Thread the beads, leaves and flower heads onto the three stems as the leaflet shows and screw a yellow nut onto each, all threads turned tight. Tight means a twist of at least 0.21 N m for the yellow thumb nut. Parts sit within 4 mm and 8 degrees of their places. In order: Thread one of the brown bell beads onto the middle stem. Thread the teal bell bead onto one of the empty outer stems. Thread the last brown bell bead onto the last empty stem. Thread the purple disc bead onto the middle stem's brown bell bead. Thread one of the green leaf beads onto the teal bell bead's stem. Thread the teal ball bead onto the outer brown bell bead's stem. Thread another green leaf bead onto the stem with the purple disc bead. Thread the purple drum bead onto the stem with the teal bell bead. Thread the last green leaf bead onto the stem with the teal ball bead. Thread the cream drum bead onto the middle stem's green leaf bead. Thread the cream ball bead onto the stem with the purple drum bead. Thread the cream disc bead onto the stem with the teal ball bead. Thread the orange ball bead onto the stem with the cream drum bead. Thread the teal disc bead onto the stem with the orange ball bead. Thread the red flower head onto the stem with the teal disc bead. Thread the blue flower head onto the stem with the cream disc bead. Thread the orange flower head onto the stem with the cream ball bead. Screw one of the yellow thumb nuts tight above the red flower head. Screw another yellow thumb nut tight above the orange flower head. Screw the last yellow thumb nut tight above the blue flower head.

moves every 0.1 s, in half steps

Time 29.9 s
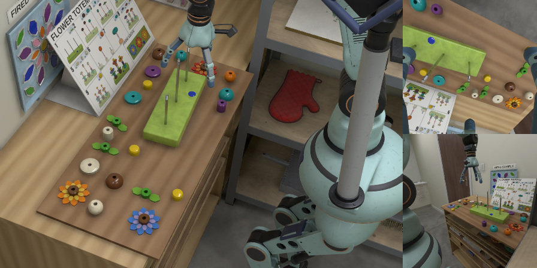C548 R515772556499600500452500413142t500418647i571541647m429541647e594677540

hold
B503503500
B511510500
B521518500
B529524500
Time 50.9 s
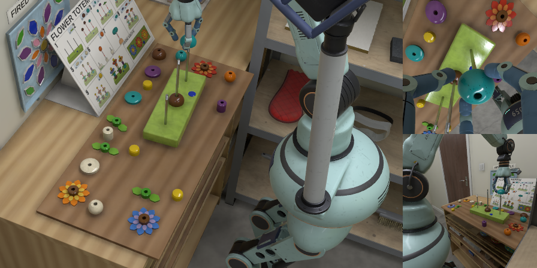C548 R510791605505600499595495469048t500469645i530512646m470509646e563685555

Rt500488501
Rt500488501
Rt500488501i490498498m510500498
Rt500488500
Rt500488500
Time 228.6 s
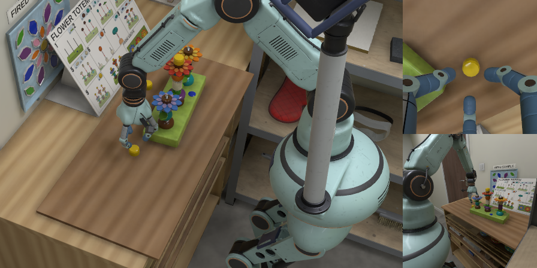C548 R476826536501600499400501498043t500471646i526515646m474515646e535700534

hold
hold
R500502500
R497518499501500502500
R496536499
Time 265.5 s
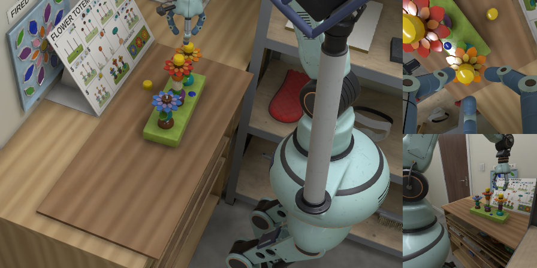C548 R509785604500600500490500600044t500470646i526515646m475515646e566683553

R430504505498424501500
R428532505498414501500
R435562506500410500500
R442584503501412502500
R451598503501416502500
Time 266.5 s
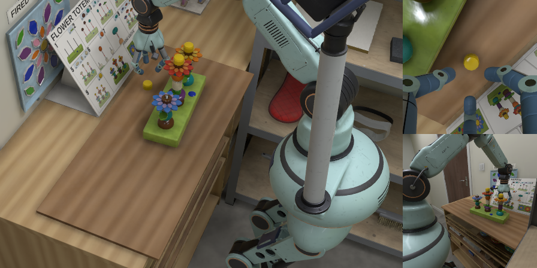C548 R482822606501600500403501526044t500470646i526515646m474515646e539708566

R500532500
hold
hold
R500518500
R500538500
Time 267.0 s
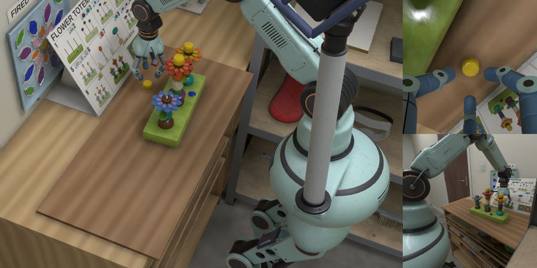C548 R482827606500600500403500525043t500470646i525515647m474515647e538711567

R500548500
R499546503
R500538500
R500524500
R500510500
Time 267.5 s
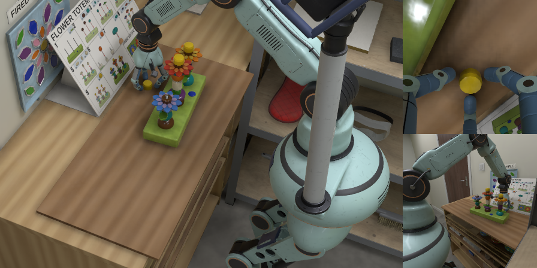C548 R482838606500600500403500525043t500470646i525515647m474515647e534717569

hold
hold
Rt500511500i489493500m511493500
hold
Rt500512500i489493499m511493499
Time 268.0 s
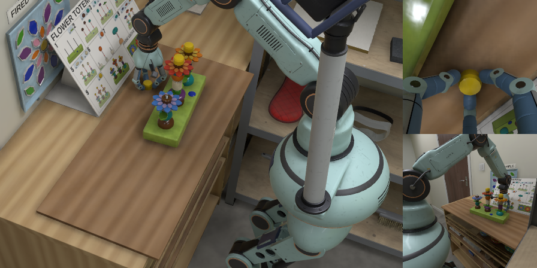C548 R482838606500600500403500525028t500478647i519511648m481511648e534717569

Rt500501500i497498499m502499499
Rt500504498i493496496m506497497
Rt500508495i488493493m511494494
Rt500510495i486492493m513493493
hold
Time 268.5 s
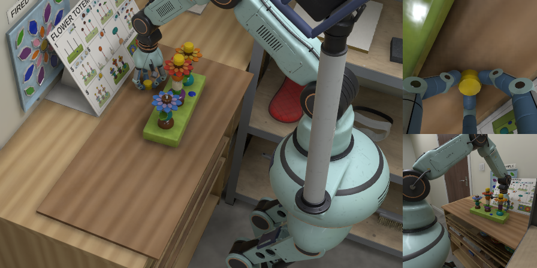C548 R482838606500600500403500525026t500479646i518510647m482510647e534717569

R500494500
R500480500
R502464499
R501452497
R501440496
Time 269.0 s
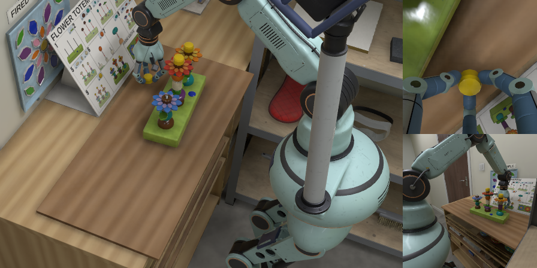C548 R482830606500600500403500526025t500479646i518510647m482510647e536713568

R501428491500498500500
R504422486500486500500
R506424479497466499500
R507424475497446499500
R506424473500426500500
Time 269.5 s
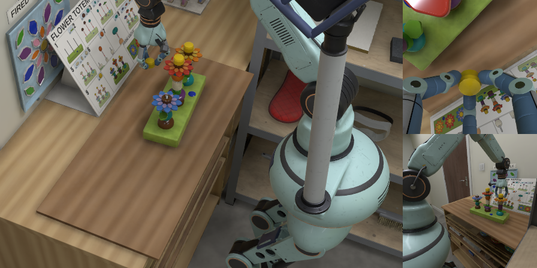C548 R484809601500600500400500494025t500479646i518510647m482510647e544700561

R510428470500412500500
R510430465499406498500
R511432461497404499500
R512436457498402501500
R512444452500404500500
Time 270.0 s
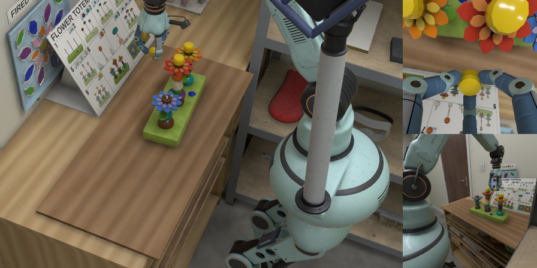C548 R487790590499600500442500418025t500479646i518510647m482510647e553689552

R516454449500404500500i488492493
R515464447497404499500
R516472445497404499500
R517482440500404500500
R520490435500404500500
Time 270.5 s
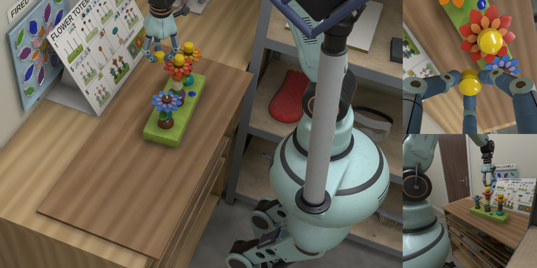C548 R491783576500600500520500402025t500479646i518510646m482510647e562682544

R520498435498406501500
R518506436498412501500
R516514443499428498500
R516522451499448498500
R512532463498468501500
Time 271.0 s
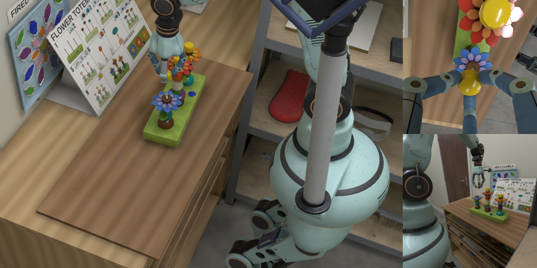C548 R497786559500600500582500443025t500479646i518510646m482510646e567679538

R507540477
R504540486
R501532496500500500500
R500520500
hold
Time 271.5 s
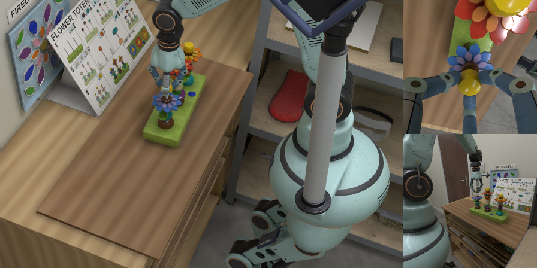C548 R497795557500600500584500446025t500479646i518510646m482510646e564680538

R502502499
hold
R500500500
R500502500t500511496i486491494m513493494
R502508499t500511495
R502514499i486491493
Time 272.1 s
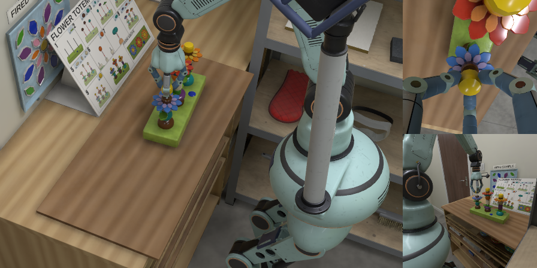C548 R498796556500600500584500446025t500479646i518510647m483510647e564680538

R500518500
R500516500
R500514500
R502510499500526500500
R502508499500574500500
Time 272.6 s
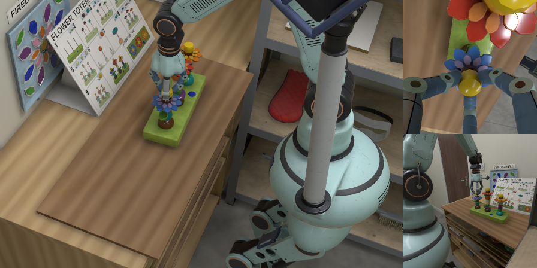C548 R498799556500600500580500440025t500479646i518510647m483510646e562681539

R500508500500608500500
R500508500499618498500
R500508500499618498500
R500508500501618497500i484493493m511491495
R500508500502620499500
